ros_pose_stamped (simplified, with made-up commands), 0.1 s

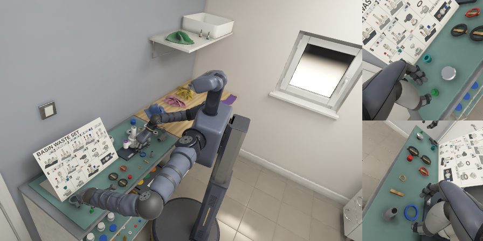R 429 -24 71, 0 0 -100, 34 94 0, 59, tips 15 10 124, 24 84 125, 6 84 125, -10 40 66, -21 39 59. L 444 473 86, 0 0 -100, -87 50 0, 27, tips 15 -26 124, 24 -67 125, 6 -68 125, -10 -40 66, -22 -39 59. Base. Camera -96 983 1131, 23 -79 -57, -92 -37 14
right_pose: {position: {x: 0.4291, y: -0.0235, z: 0.0708}, orientation: {x: 0.174, y: 0.985, z: -0.001, w: 0.001}}
right_gripper: {position: 0.0589}
right_thumb: {thumb_x: 0.0150, thumb_y: 0.0098, thumb_z: 0.1242}
right_index: {index_x: 0.0236, index_y: 0.0838, index_z: 0.1253}
right_middle: {middle_x: 0.0062, middle_y: 0.0837, middle_z: 0.1253}
right_ring: {ring_x: -0.0101, ring_y: 0.0401, ring_z: 0.0660}
right_little: {little_x: -0.0211, little_y: 0.0394, little_z: 0.0595}
left_pose: {position: {x: 0.4437, y: 0.4730, z: 0.0860}, orientation: {x: -0.501, y: 0.866, z: 0.000, w: 0.002}}
left_gripper: {position: 0.0267}
left_thumb: {thumb_x: 0.0151, thumb_y: -0.0260, thumb_z: 0.1243}
left_index: {index_x: 0.0239, index_y: -0.0674, index_z: 0.1251}
left_middle: {middle_x: 0.0060, middle_y: -0.0681, middle_z: 0.1253}
left_ring: {ring_x: -0.0098, ring_y: -0.0401, ring_z: 0.0657}
left_little: {little_x: -0.0216, little_y: -0.0391, little_z: 0.0595}
base: {forward: 0.0000, left: 0.0000, turn_left: 0.000}

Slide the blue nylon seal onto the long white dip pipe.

right_pose: {position: {x: 0.4294, y: -0.0228, z: 0.0710}, orientation: {x: 0.175, y: 0.985, z: -0.001, w: 0.001}}
right_gripper: {position: 0.0584}
right_thumb: {thumb_x: 0.0151, thumb_y: 0.0098, thumb_z: 0.1242}
right_index: {index_x: 0.0237, index_y: 0.0844, index_z: 0.1253}
right_middle: {middle_x: 0.0062, middle_y: 0.0835, middle_z: 0.1252}
right_ring: {ring_x: -0.0101, ring_y: 0.0400, ring_z: 0.0652}
right_little: {little_x: -0.0208, little_y: 0.0394, little_z: 0.0595}
left_pose: {position: {x: 0.4437, y: 0.4732, z: 0.0859}, orientation: {x: -0.501, y: 0.866, z: 0.000, w: 0.002}}
left_gripper: {position: 0.0265}
left_thumb: {thumb_x: 0.0153, thumb_y: -0.0264, thumb_z: 0.1244}
left_index: {index_x: 0.0234, index_y: -0.0673, index_z: 0.1257}
left_middle: {middle_x: 0.0060, middle_y: -0.0674, middle_z: 0.1255}
left_ring: {ring_x: -0.0099, ring_y: -0.0402, ring_z: 0.0656}
left_little: {little_x: -0.0214, little_y: -0.0391, little_z: 0.0593}
